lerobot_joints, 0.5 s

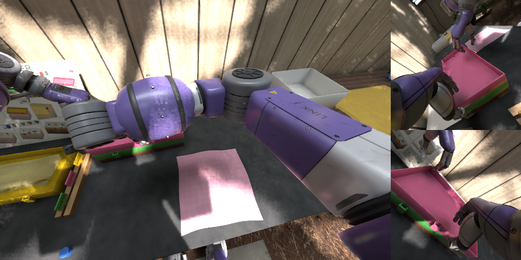R joints 108 0 -91 101 40 -108 87, 464 96 123, 6 -25 -97, 100 5 5, 40, tips 15 19 124, 21 74 125, 4 74 125, -13 74 122. L joints 106 46 -74 52 117 -84 -86, 590 297 126, 4 -2 -100, -4 100 -2, 40, tips 15 -19 124, 21 -74 125, 4 -74 125, -12 -75 121. Torso joints 405. Base. Camera 169 -16 479, 61 -13 -78, -21 -98 0
{"right_j1.pos": 107.6, "right_j2.pos": 0.1, "right_j3.pos": -90.8, "right_j4.pos": 101.4, "right_j5.pos": 40.1, "right_j6.pos": -107.8, "right_j7.pos": 86.9, "right_grip.pos": 41, "right_thumb_x.pos": 14.5, "right_thumb_y.pos": 19.5, "right_thumb_z.pos": 123.9, "right_index_x.pos": 20.6, "right_index_y.pos": 74.1, "right_index_z.pos": 125.4, "right_middle_x.pos": 3.6, "right_middle_y.pos": 74.1, "right_middle_z.pos": 124.8, "right_ring_x.pos": -13.0, "right_ring_y.pos": 74.2, "right_ring_z.pos": 121.9, "left_j1.pos": 105.7, "left_j2.pos": 46.3, "left_j3.pos": -73.8, "left_j4.pos": 51.7, "left_j5.pos": 116.9, "left_j6.pos": -84.1, "left_j7.pos": -86.4, "left_grip.pos": 42, "left_thumb_x.pos": 15.0, "left_thumb_y.pos": -19.2, "left_thumb_z.pos": 124.0, "left_index_x.pos": 20.9, "left_index_y.pos": -74.1, "left_index_z.pos": 125.4, "left_middle_x.pos": 4.0, "left_middle_y.pos": -74.3, "left_middle_z.pos": 125.5, "left_ring_x.pos": -12.5, "left_ring_y.pos": -74.7, "left_ring_z.pos": 121.4, "t1.pos": 405.4, "forward.pos": 0.0, "left.pos": 0.0, "turn_left.pos": 0.0}

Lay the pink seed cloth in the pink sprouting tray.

{"right_j1.pos": 109.0, "right_j2.pos": 0.0, "right_j3.pos": -91.1, "right_j4.pos": 101.5, "right_j5.pos": 41.8, "right_j6.pos": -107.6, "right_j7.pos": 87.4, "right_grip.pos": 41, "right_thumb_x.pos": 14.6, "right_thumb_y.pos": 19.1, "right_thumb_z.pos": 123.9, "right_index_x.pos": 20.6, "right_index_y.pos": 74.3, "right_index_z.pos": 125.5, "right_middle_x.pos": 3.7, "right_middle_y.pos": 74.2, "right_middle_z.pos": 124.8, "right_ring_x.pos": -12.9, "right_ring_y.pos": 74.3, "right_ring_z.pos": 121.9, "left_j1.pos": 106.2, "left_j2.pos": 46.3, "left_j3.pos": -73.8, "left_j4.pos": 51.6, "left_j5.pos": 116.9, "left_j6.pos": -84.7, "left_j7.pos": -86.0, "left_grip.pos": 41, "left_thumb_x.pos": 15.0, "left_thumb_y.pos": -19.1, "left_thumb_z.pos": 124.0, "left_index_x.pos": 20.9, "left_index_y.pos": -74.1, "left_index_z.pos": 125.4, "left_middle_x.pos": 3.9, "left_middle_y.pos": -74.5, "left_middle_z.pos": 125.5, "left_ring_x.pos": -12.9, "left_ring_y.pos": -74.4, "left_ring_z.pos": 121.9, "t1.pos": 406.4, "forward.pos": 0.0, "left.pos": -0.1, "turn_left.pos": 0.0}
